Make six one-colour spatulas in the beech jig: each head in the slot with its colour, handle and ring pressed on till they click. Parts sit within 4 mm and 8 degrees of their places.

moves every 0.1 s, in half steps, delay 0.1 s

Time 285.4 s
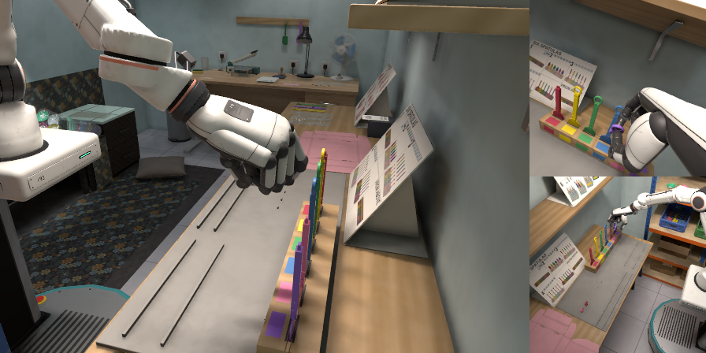C524 R505567388519595526597486480000t525553654i527578657m509564589r486561579l469560572e385469432

R526482413482500522500
R525484419481502521500t502508497i501491495
R525488427480504516500
R522494436480506513500
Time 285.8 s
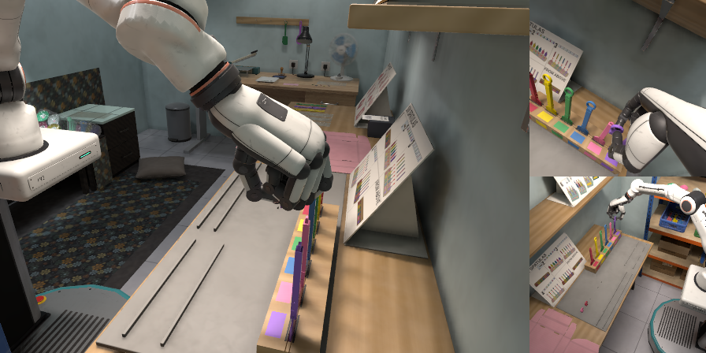C524 R509564367502599517598501483000t525553654i527578657m509564589r486561579l469560572e395482423

R519498450481506509500
R515502464484506507500
R509506480489504502500
R504508496
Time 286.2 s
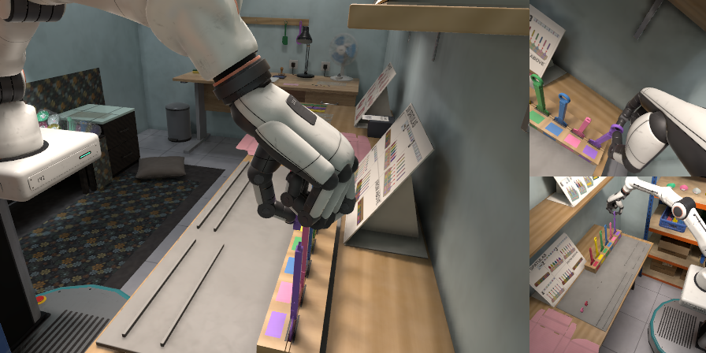C524 R513564353493600505597508478000t525553654i526578657m509564589r486561579l469560572e402494418

R501504504
hold
hold
hold
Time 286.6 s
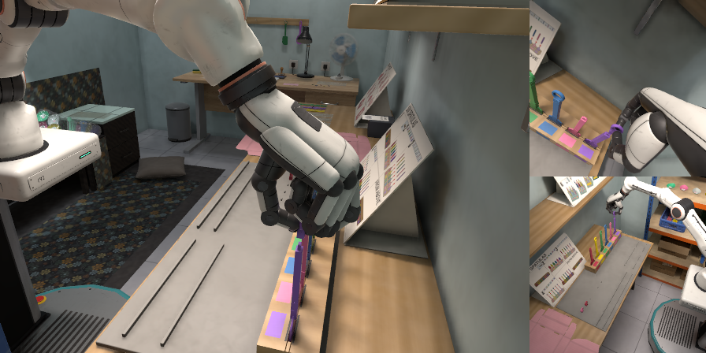C524 R514565351493600502597507477000t525553654i526578657m509564589r486561579l469560572e403495418

hold
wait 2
R496498507
hold
hold
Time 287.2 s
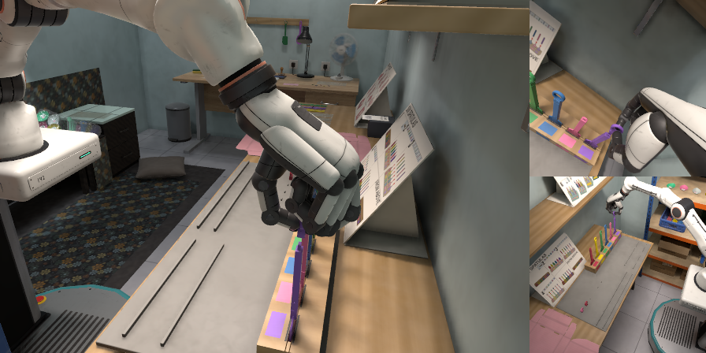C524 R514565352494600502597507477000t525553654i526578657m509564589r486561579l469560572e403495418

R497498503
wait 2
R494504503501500499500
R496508501503502497500
R494510500506502497500
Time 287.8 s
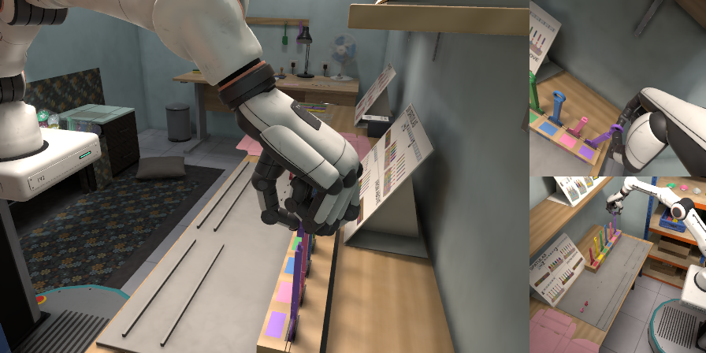C524 R514566352494600503597507477000t525553654i526578657m509564589r486561579l469560572e402495418

R494508500506502497500
R496506501504500496500
hold
hold
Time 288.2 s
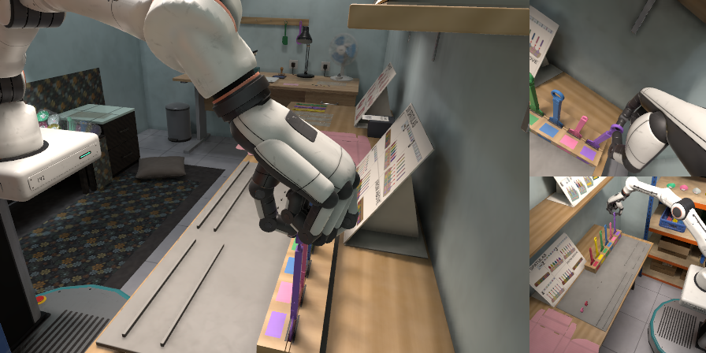C524 R513568351496600507597505476000t525553654i526578657m509564589r486561579l469560572e402495417

hold
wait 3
R496500504
R497504506
R497508506
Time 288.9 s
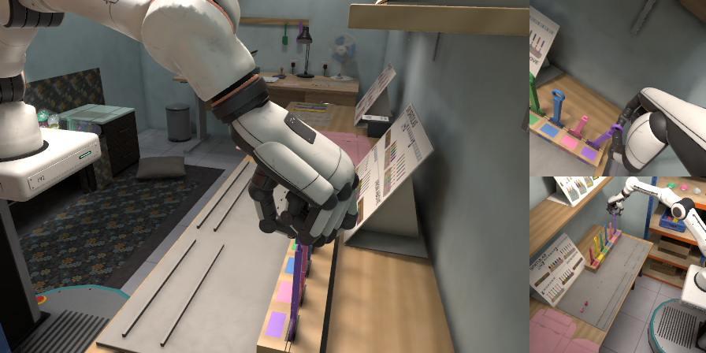C524 R513568351496600507597505476000t525553654i526578657m509564589r486561579l469560572e402495417

R497510506
R497506503
hold
hold
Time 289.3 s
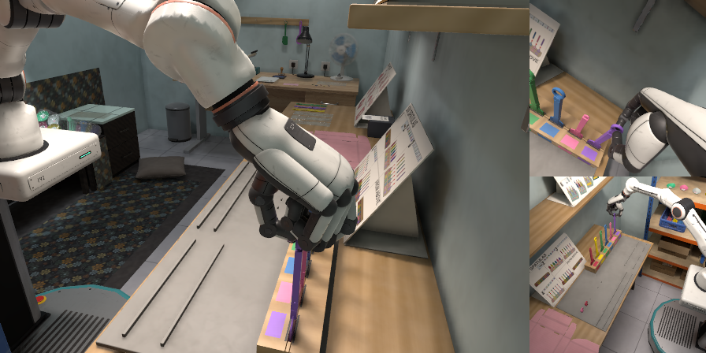C524 R514570351496600507597505477000t525553654i526578657m509564589r486561579l469560572e402496417

R496500504
hold
hold
R498502504
R498506504
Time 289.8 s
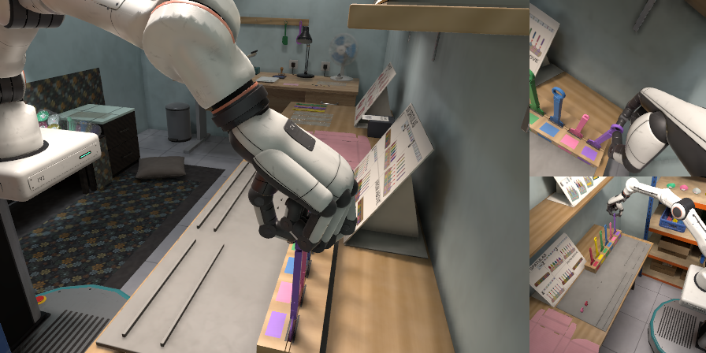C524 R513570351496600507597505477000t525553654i526578657m509564589r486561579l469560572e402496417

R496510504
R496508504
hold
hold
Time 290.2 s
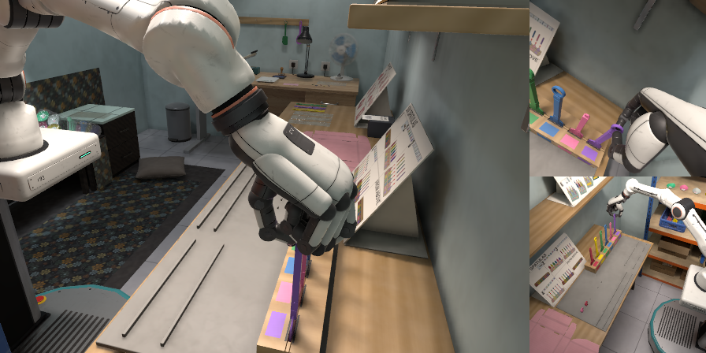C524 R513571351497600507597505476000t525553654i526578657m509564589r486561579l469560572e402496417

hold
R496498504
R496492504
R497490503
hold
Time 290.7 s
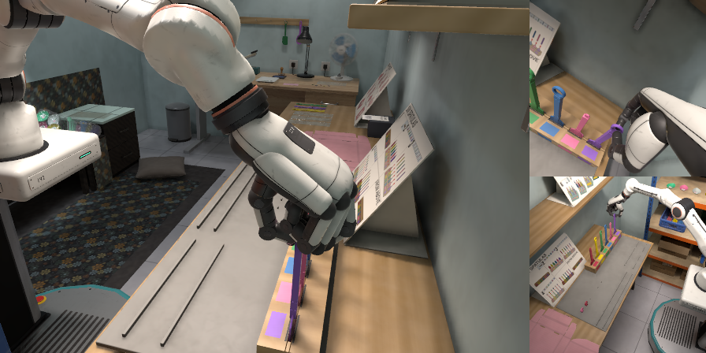C524 R513571351496600507597505477000t525553654i526578657m509564589r486561579l469560572e402496417

hold
R497500506
hold
hold
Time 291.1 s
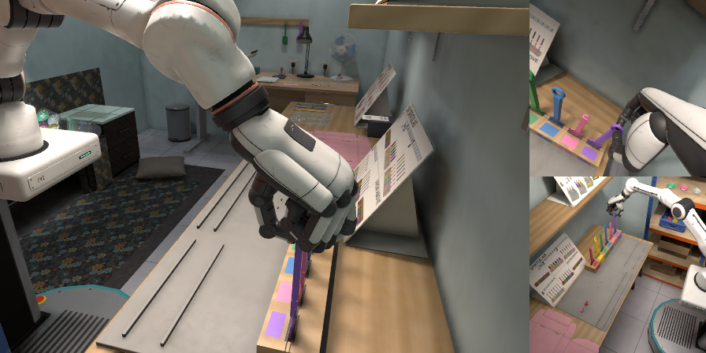C524 R513570351496600507597505477000t525553654i526578657m509564589r486561579l469560572e402496417

hold
R496500504500500497500
R494502505
R494502505499502499500
R496502504
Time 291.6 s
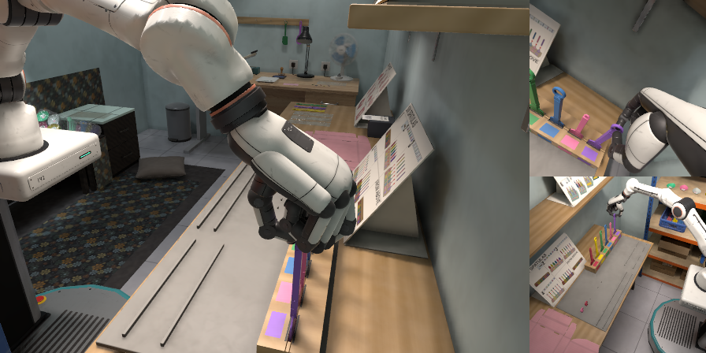C524 R513570352498600507597504477000t525553654i526578657m509564589r486561579l469560572e401495417

hold
hold
hold
Rt500506497i501493496
Rt500502499i500498499
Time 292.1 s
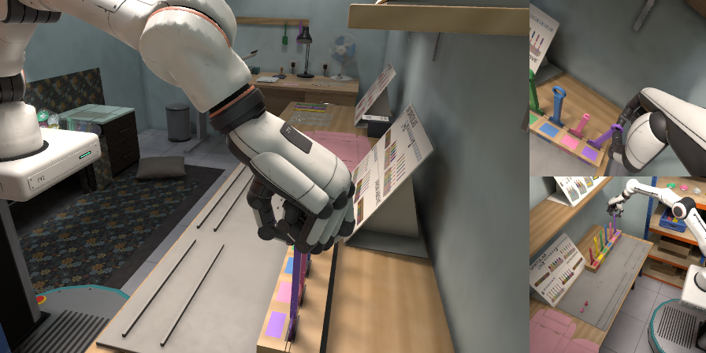C524 R513571352498600507597504476000t525553654i526578657m509564589r486561579l469560572e401494417

Rt500499500i500501500
Rt500498500
Rt500497500i500502500
Rt500497500i500503500
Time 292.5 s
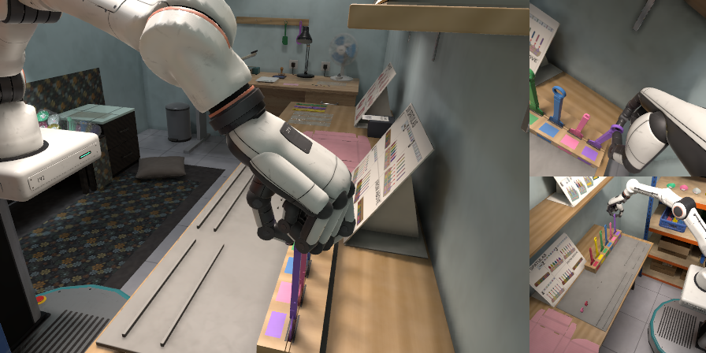C524 R513571352498600507597504476000t525552654i526579657m509564589r486561579l469560572e401494417

Rt500495500i499507500m500499503r500499502l500499502
Ri499507500m500498509r500496505l501497504
Rm500497511r500497509l501497508
Rm500499510r500499506l501499504
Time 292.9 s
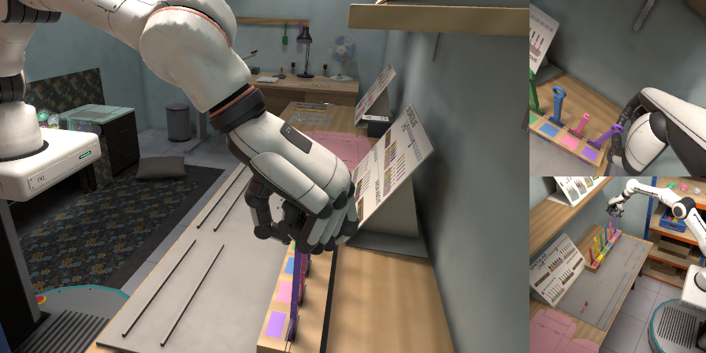C524 R513571352498600507597504476006t525547654i525585657m509563592r486559582l469559574e401494417

Rm500500503r500499503l500500502
Rm500500503r500500503l500500502
Rm499500503
Rr500500503
